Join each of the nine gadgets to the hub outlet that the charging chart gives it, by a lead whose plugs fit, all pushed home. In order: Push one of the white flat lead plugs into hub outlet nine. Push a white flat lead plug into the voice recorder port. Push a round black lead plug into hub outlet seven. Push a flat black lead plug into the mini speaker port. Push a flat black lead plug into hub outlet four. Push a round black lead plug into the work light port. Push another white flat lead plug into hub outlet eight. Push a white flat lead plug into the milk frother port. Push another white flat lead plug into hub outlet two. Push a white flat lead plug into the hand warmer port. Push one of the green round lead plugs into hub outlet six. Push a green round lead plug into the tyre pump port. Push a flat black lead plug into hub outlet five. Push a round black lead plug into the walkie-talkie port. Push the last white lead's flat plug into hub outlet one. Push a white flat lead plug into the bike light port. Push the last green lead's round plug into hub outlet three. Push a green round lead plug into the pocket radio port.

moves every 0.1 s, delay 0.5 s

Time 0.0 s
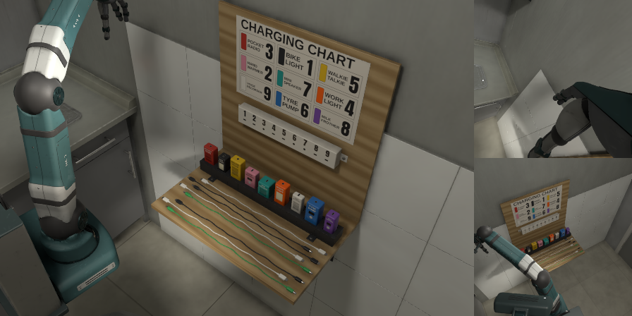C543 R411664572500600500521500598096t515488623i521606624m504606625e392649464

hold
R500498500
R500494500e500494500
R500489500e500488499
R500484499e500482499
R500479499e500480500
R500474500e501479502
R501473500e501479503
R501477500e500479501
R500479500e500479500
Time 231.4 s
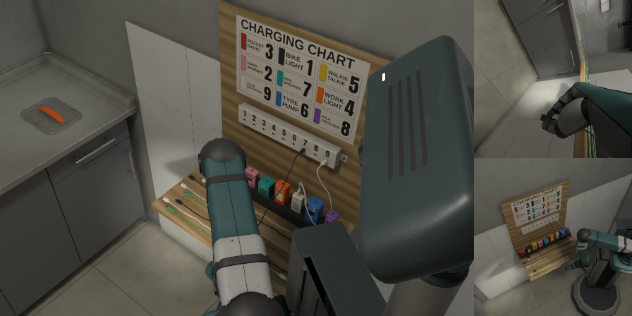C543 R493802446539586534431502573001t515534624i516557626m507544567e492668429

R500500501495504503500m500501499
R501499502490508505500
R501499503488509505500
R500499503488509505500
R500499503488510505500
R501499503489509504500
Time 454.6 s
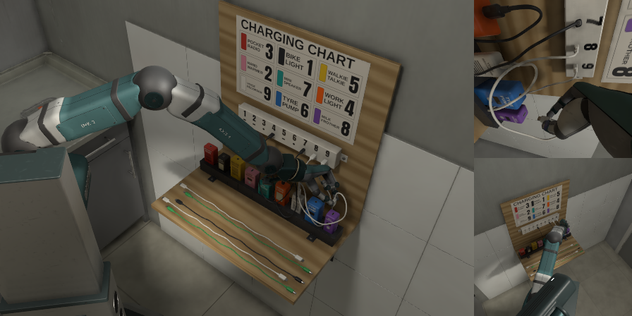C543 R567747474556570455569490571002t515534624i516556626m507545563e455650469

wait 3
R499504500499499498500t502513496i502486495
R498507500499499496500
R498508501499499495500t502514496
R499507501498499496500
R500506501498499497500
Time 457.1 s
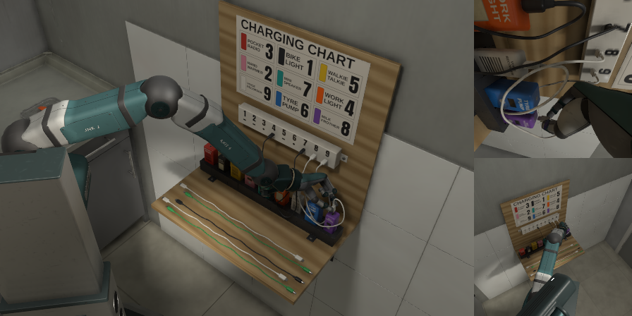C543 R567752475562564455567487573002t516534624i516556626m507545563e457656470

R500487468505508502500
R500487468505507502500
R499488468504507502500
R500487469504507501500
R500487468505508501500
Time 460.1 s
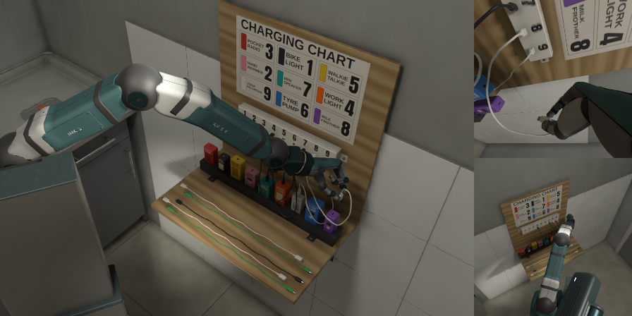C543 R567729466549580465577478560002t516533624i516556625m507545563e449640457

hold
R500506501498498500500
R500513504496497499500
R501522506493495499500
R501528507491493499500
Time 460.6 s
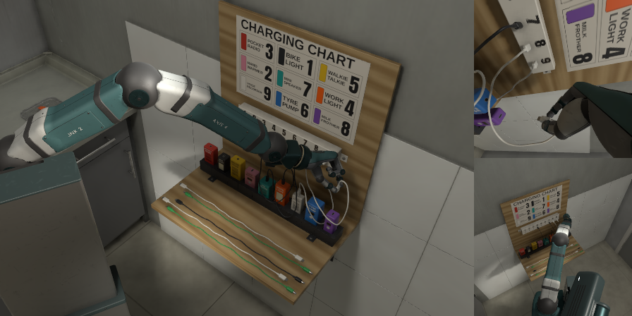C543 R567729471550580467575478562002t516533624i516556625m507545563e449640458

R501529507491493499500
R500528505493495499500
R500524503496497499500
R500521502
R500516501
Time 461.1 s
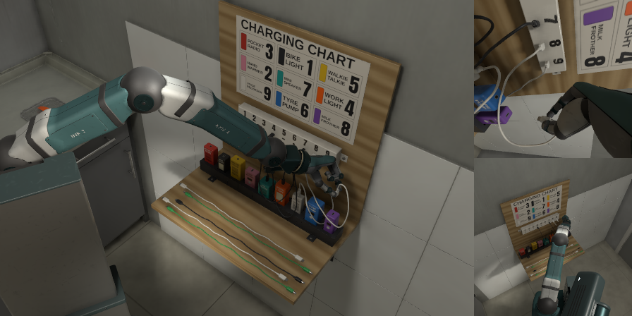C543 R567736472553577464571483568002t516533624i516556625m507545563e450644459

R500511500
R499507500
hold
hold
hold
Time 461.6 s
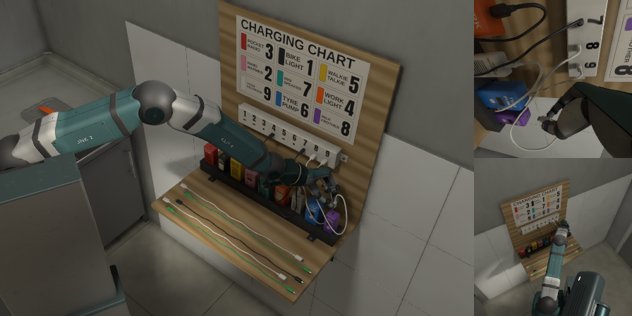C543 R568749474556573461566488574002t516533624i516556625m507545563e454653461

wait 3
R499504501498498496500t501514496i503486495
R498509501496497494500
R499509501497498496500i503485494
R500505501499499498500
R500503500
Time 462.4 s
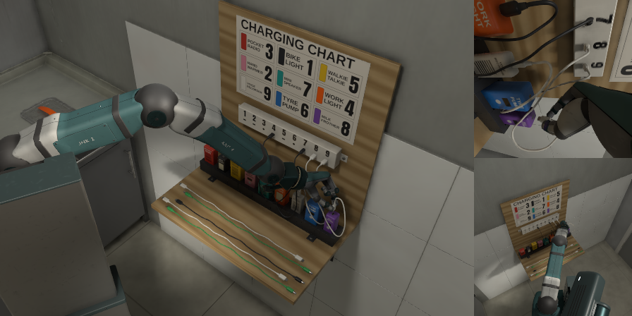C543 R567751474556573461566488574002t516533624i516556625m507545563e455655461

R500502500
R500501500
hold
hold
hold
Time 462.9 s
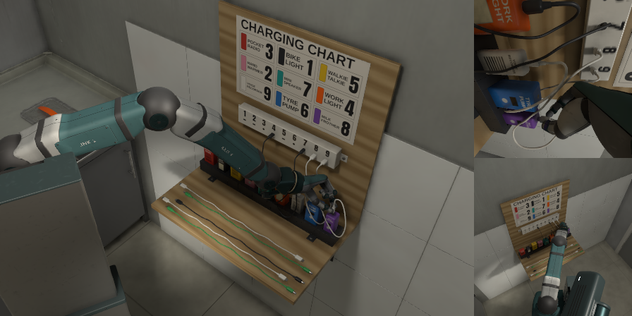C543 R567754474562568460563487576002t515534624i518556626m507545563e456658461

hold
R500502500t503520493i502479491
Rt503522492i502477490
R500503500t503523491i503477489
R500503500
R500504500i504476489
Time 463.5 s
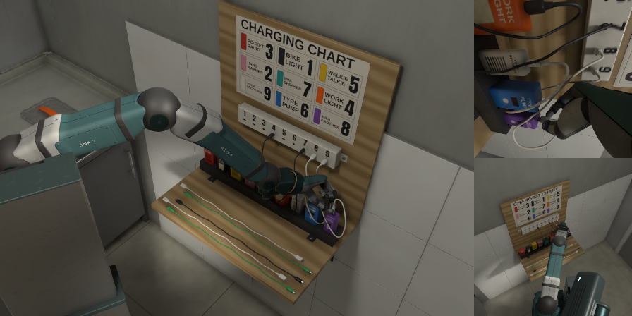C543 R567754474562568460563487576002t515534624i518556626m507545563e456658461

hold
hold
R500503499
hold
hold
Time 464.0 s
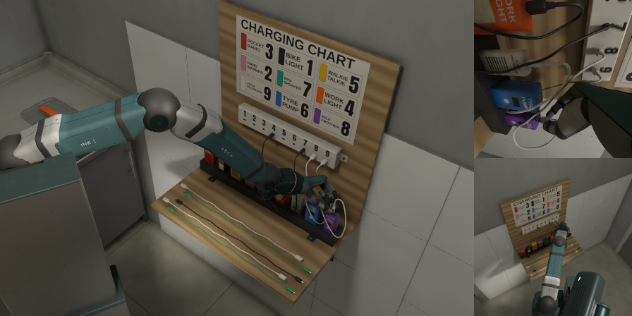C543 R567755474562567460563487576000t513535624i517555626m507545563e456659461

hold
hold
R499503499
hold
R500504499
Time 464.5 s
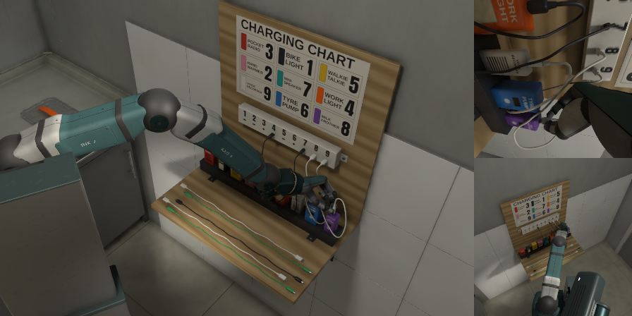C543 R567755474562567460563487576000t511535623i516556626m507545563e456659461

R500504499
hold
hold
R500503498
R500503497
hold
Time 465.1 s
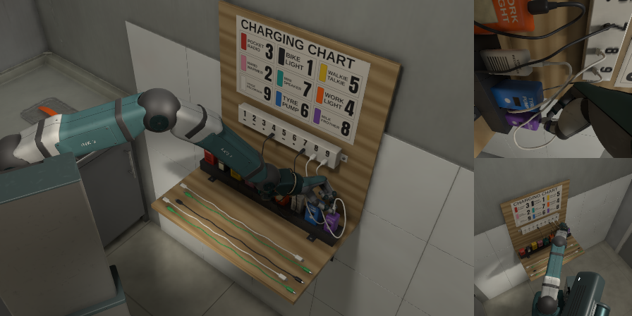C543 R567755474562567460563486576000t511535623i516556626m507545563e456659461

hold
hold
R500504498
hold
hold
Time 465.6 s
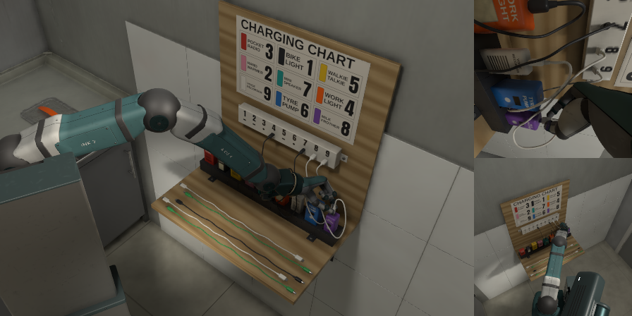C543 R567755474562567460563487576000t511536623i516556626m507545563e456659461

hold
R500502499t506519494i504478491
R500500500t506516495i504480492
R500499501t505515496i503481493
R500499502t505514496i503482493
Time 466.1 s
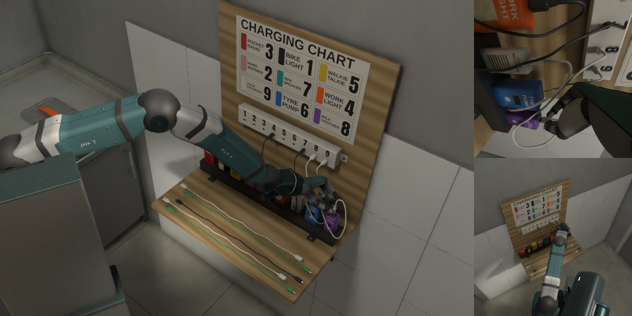C543 R567755474562567460564486576000t511536623i516556626m507545563e456659461

R500498502i503483494
R500497502i503484494
Rt503515496
Rt503514496i503485494
R500499500
hold
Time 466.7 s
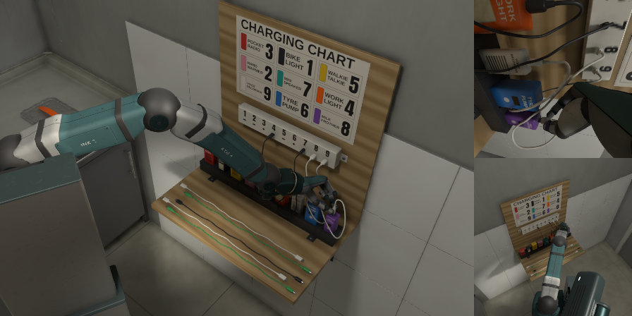C543 R567755474562568460563487576001t512534624i516556626m507545563e456658461

hold
hold
R500499500505502496500
R500499499509504493500
R500501499506503494500
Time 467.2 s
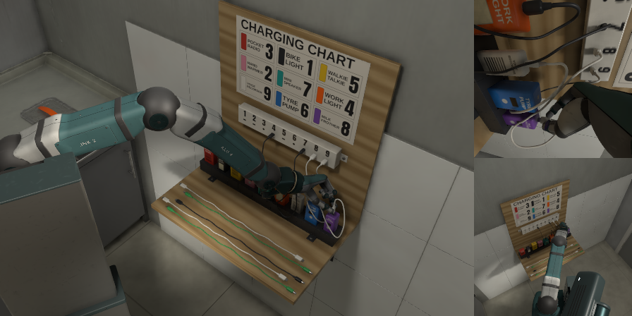C543 R567754475562568460563487576002t514534625i518555626m507545563e456658461

R500502500
R500503500
R500503500500500500500
hold
hold
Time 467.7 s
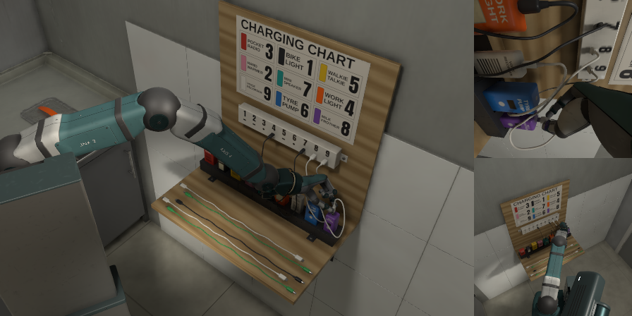C543 R567753475564567463565479573002t514534625i518555626m507545563e456658461

hold
hold
hold
R500500500
R500499500
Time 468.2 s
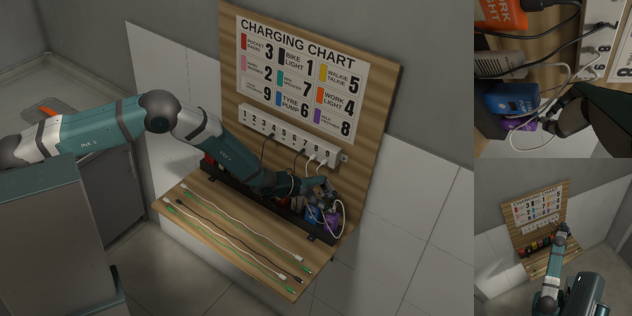C543 R568754475566566464565476572002t514534625i518555626m507545563e456659461

R499499499
hold
R499500499
hold
R500501500
R500502500
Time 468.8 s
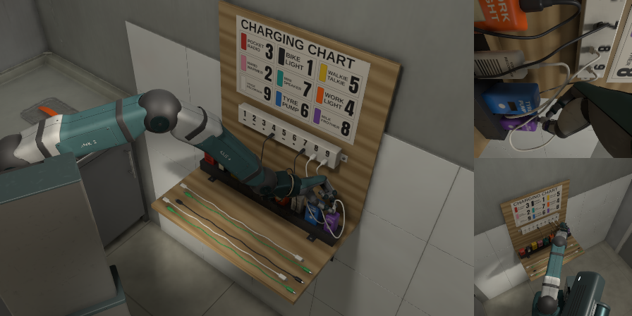C543 R567754475565566463565476572002t514534625i518555626m507545563e456659461

hold
hold
hold
hold
hold
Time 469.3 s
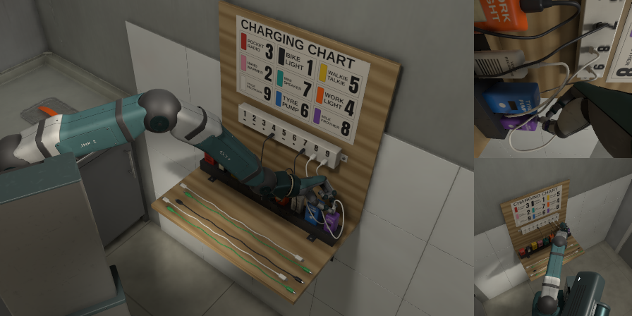C543 R567754474566566463565476572002t514534625i518555626m507545563e456659461

R500500499
R500499499
R499499499
R499499499
hold
R500500500
R500502500
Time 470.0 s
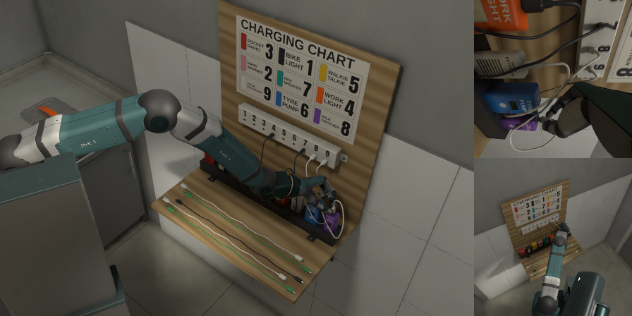C543 R567754474566566463565476572002t514534625i518555626m507545563e456659461

hold
R500502500
hold
hold
hold
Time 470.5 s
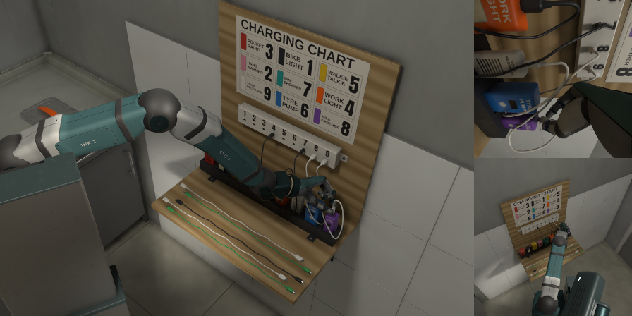C543 R567754474565566463565476572002t514534625i518555626m507545563e456659461

hold
R500502499t503519493i502481492
Rt503520493i502480492
R500503499
R500503499i500479491
hold
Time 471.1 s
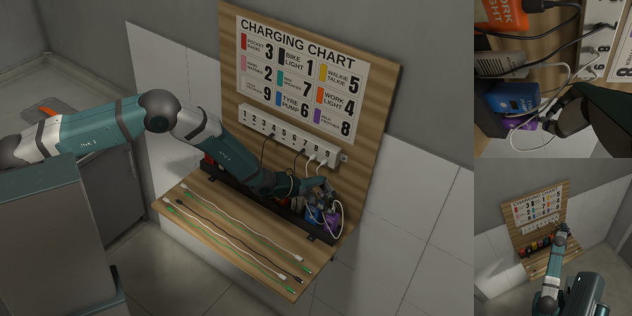C543 R567754474566566463565476572002t514534625i518555626m507545563e456659461

hold
R500502500
hold
hold
hold
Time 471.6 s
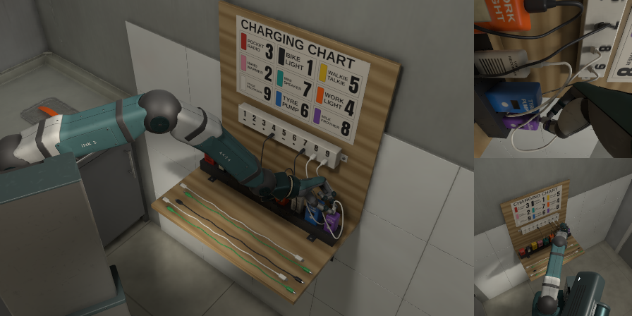C543 R567755474566566463565476572000t513535624i516556626m507545563e456659461

R502501499
R504501499
hold
hold
R501502499500500500500
hold
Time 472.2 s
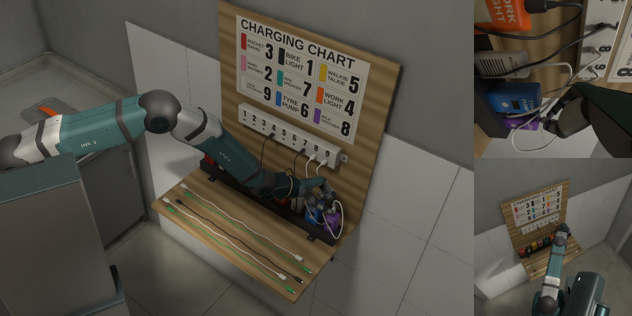C543 R567755474566566463565476572000t513535624i516556626m507545563e456659461

hold
R500502500
hold
hold
hold
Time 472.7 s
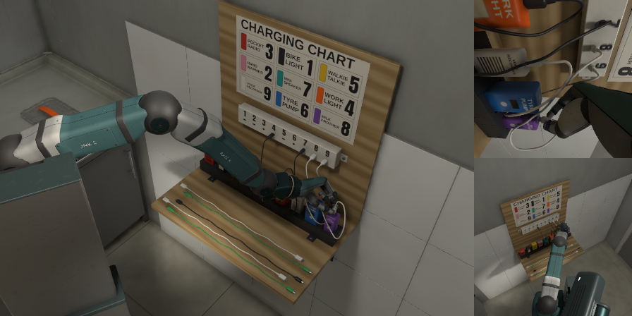C543 R568755474565566463565476572000t512535624i516556626m507545563e457660461

R501502501t505523492i505475489
Rt505524491i505474488
R500502501
R500503500
hold
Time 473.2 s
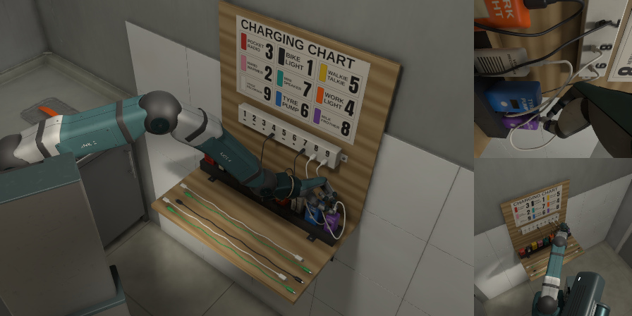C543 R568755474566566463565476572000t512535624i516556626m507545563e457660461

R500504500
hold
hold
hold
hold
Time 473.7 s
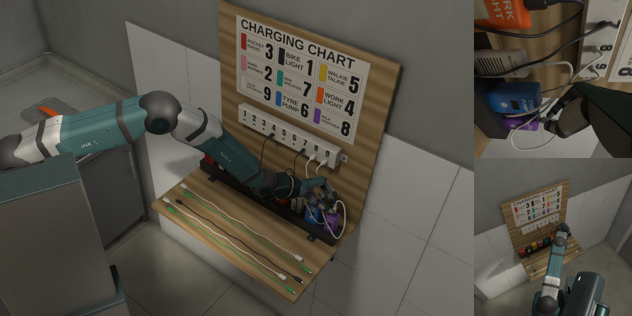C543 R568755474566566463565476572000t511536624i516556626m507545563e457660461

hold
Rt507526489i505471486
R500505499
Rt507527489i505470485
R500505499i505470485
hold
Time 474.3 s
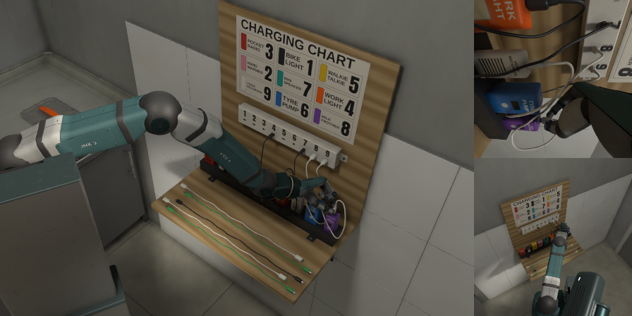C543 R567755474566566463565476572000t510536624i516556626m507545563e457660461

hold
hold
hold
hold
R499503497
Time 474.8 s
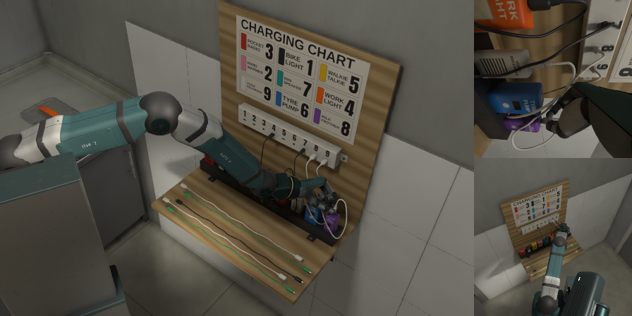C543 R567756474566566463565476572000t508538623i517556626m507545563e457661461

Rt510524490i505471486
R499503497
hold
hold
Rt510523491
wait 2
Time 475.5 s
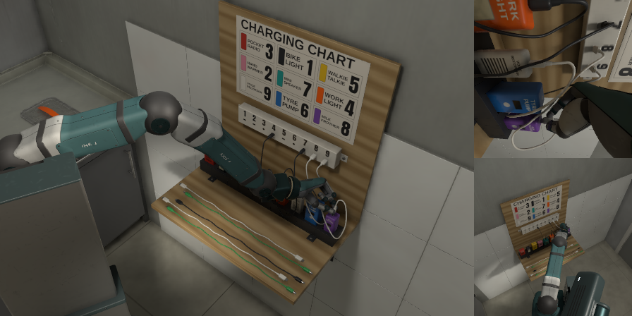C543 R567756474566566463565476572000t508538623i516556626m507545563e457661461

hold
hold
hold
Rt509520492i504474488
R501502497t509519494i504475490
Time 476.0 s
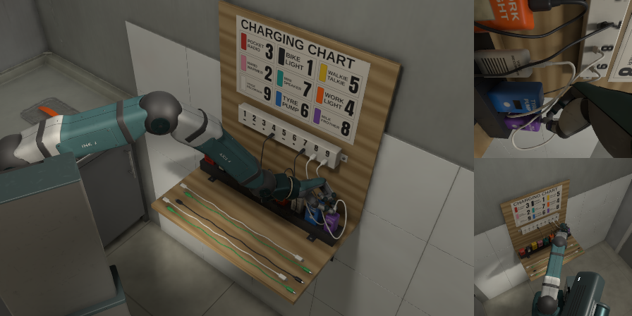C543 R567756474566566463565476572000t508538623i517557627m507545563e457660461

Rt508517494i503477490
R500501498t508516495
Ri503478491
hold
Rt506516495i501480492
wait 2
R501502499t506515495i503482493
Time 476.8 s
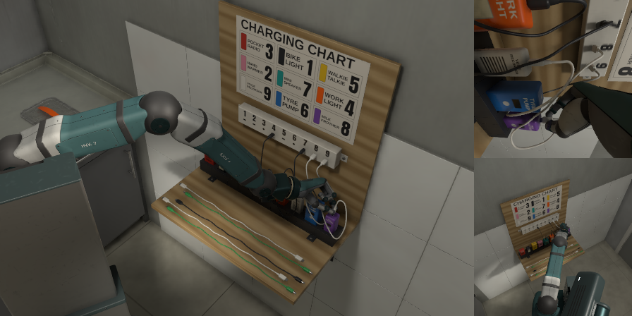C543 R567755474566566463565476572000t509537623i519556627m507545563e457660461

Rt506512496i503484494
Rt505511497i502486495
Rt505509498i502487496
Ri501488496
Rt505508498i502489496
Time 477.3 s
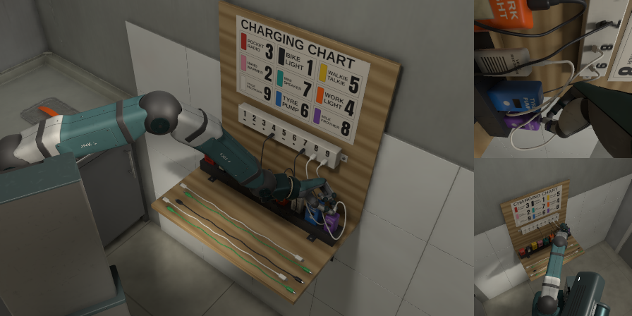C543 R567755473566566463565476572000t509536624i516556627m507545563e457660461

Rt504508498
Ri502490497m500500501
Rt503508498i501490497
Rt503507498
Rt503509498i501488497m500500501
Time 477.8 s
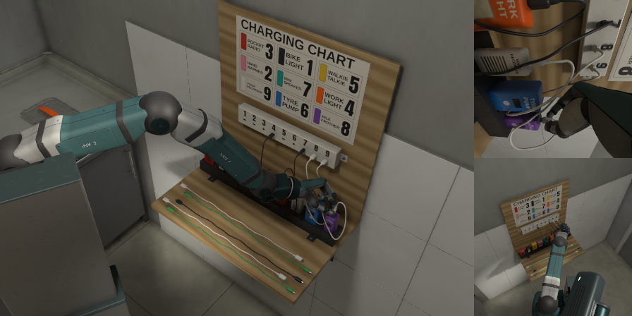C543 R567756473566566463565476572000t509535624i516557627m507545563e457660461

R499502500t504514496i503484494
Ri503483494
R499502500t504514496m500500499
hold
hold
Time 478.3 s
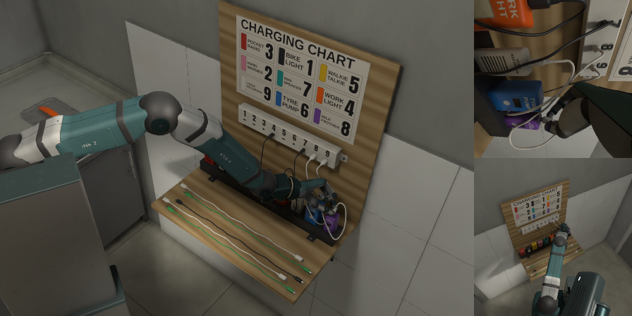C543 R567756473566566463565476572001t509535624i516557627m507545563e457660461

Rt505517494i503480492
Rt506525490i505471487
Rt507528488i506469484
Ri506468484
R500502499
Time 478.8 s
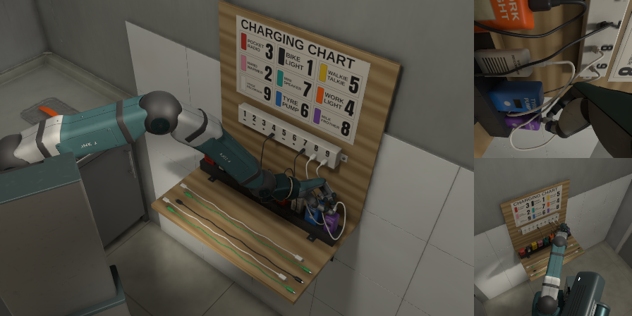C543 R567756474566566463565476572000t509536624i516556627m507545563e457660461

R500502499i505471485
Rt515525490i504474486
Rt514516494i502488493
Rt509508497i501496498
hold
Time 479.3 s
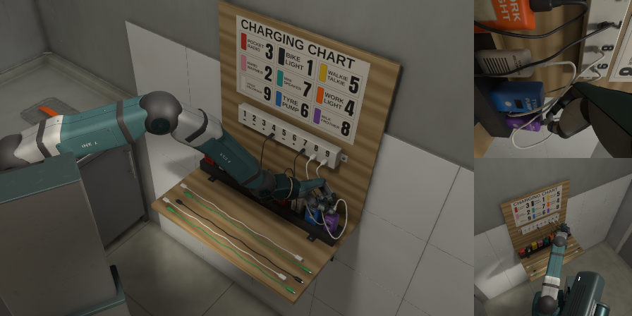C543 R567756474565566463565476572000t503538622i517554626m507545563e457660461

hold
hold
hold
hold
Rt506502501i500501500m500501497
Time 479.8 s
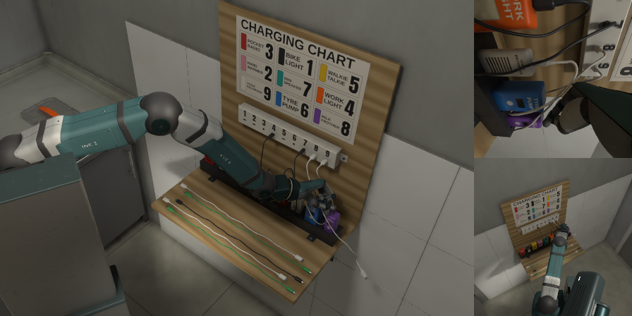C543 R567757473565566463565476572000t510554617i520533617m507545563e457661461

Rt505495505i499508503
Rt505488507i499514505
Rt505489506i499514505m500499501
Ri500511504m500498504
Rm500498505
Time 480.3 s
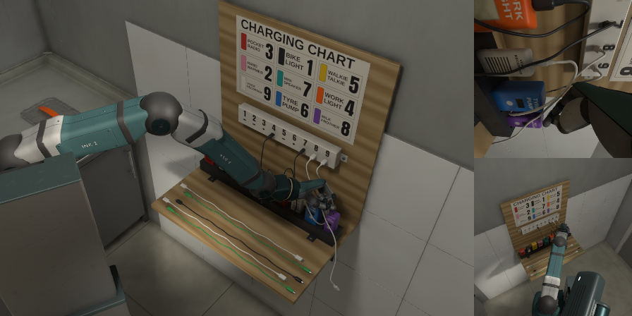C543 R567757473565566463565476572000t509554617i520533617m507545563e457661461

Rt504493503m500499505
Ri501508504
Rm500500503
hold
Rt503495502
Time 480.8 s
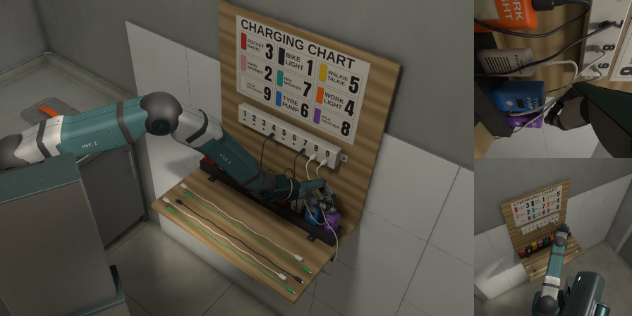C543 R567757473565566463565476572000t508548623i520540618m507545563e457661461

hold
Ri501506502
Rt503495501
Ri501505502
hold
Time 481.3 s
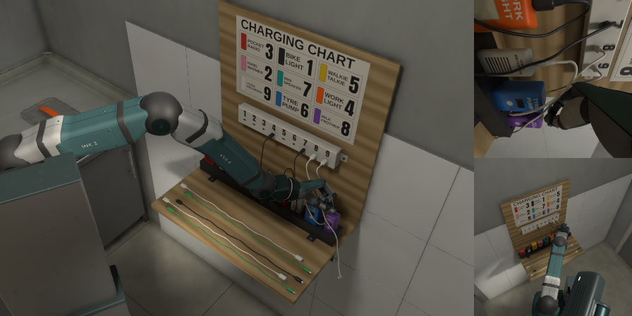C543 R567757473565566463565476572000t509546624i520543620m507544567e457661461

Rt502503499i501497499m500499501
Rt502514494i501485493m500499500
Rt501501501i499508502m499499506
Rt501498501i500509502
Rt504499502
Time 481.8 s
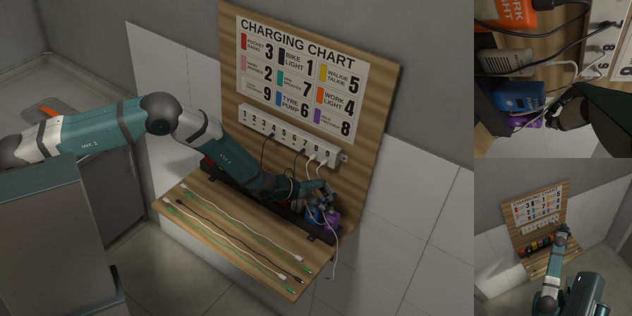C543 R567757473565566463565476572000t510541625i521548622m507544568e457661461

Rt502499500i501506501m500501502
Rt501500500i499505501
Rt501501500i498505501
Rt502501500i498504501
Rt502502500i498505501
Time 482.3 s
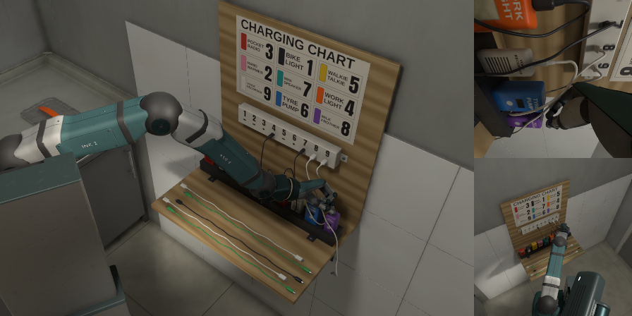C543 R567757473565566463565476572000t510542625i519553623m506543573e457661461

Rt503513495i500493497m500500498
Rt503523490i502482493m500500497
Rt504526486i503477490m500500497
Rt503515492i502486494m500500497
Rt503506497i501495498m500500497
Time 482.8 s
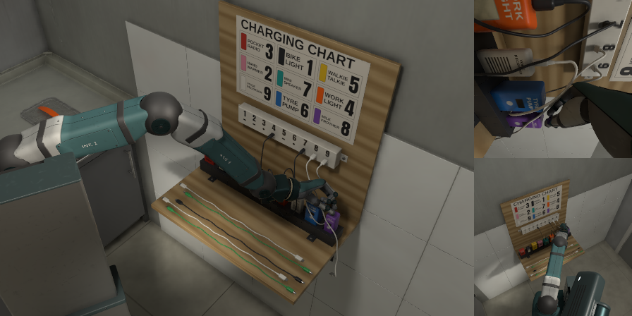C543 R567757473565566463565476572000t512542625i518560624m506544574e457661461

Rt503498500i501503501m500500497
Rt502496501i498505502m500500497
Ri499504501m500500497
Rt501503499i500498499
Rt502514494i502487495m500500499
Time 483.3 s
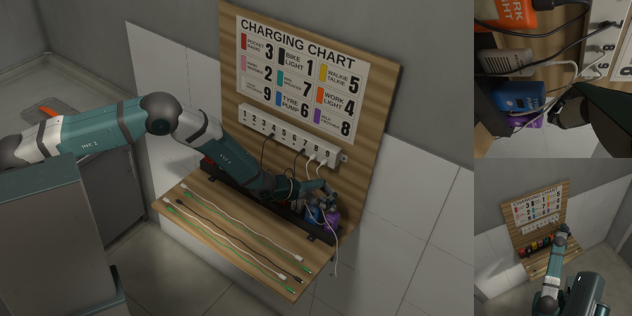C543 R567757473565566463565476572000t511550622i518557623m506544571e457661461

Rt504523488i504478490m500500499
Rt503519490i503482492m500500497
Rt502511495i496490496m500500498
R499499500t500496501i495504502m500499500
R499497499t500481505i496513505m500500502
R499494499t501472506i497520507m500499505
